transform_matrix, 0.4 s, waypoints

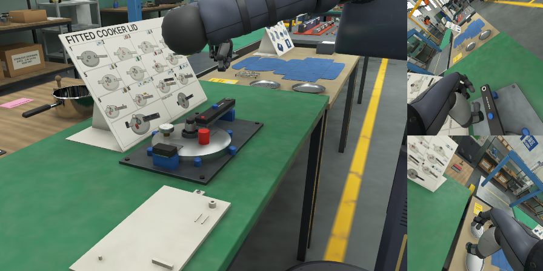R 419 -436 312, 0 0 -100, 100 0 0, 40, tips 15 19 124, 24 75 125, 6 74 125, -10 40 66, -21 39 60. L 462 45 187, 0 0 -100, -31 95 0, 14, tips 18 -26 106, 18 -67 107, 7 -44 74, -10 -40 66, -21 -40 60. Camera -139 1005 457, 53 -75 -39, -82 -58 -1
right matrix: 0.001 1.000 0.004 0.419 1.000 -0.001 0.000 -0.436 0.000 0.004 -1.000 0.312; gripper: 0.040; thumb: 0.015 0.019 0.124; index: 0.024 0.075 0.125; middle: 0.006 0.074 0.125; ring: -0.010 0.040 0.066; little: -0.021 0.039 0.060
left matrix: -0.952 -0.307 -0.002 0.462 -0.307 0.952 0.001 0.045 0.001 0.001 -1.000 0.187; gripper: 0.014; thumb: 0.018 -0.026 0.106; index: 0.018 -0.067 0.107; middle: 0.007 -0.044 0.074; ring: -0.010 -0.040 0.066; little: -0.021 -0.040 0.060

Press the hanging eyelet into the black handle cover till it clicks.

done
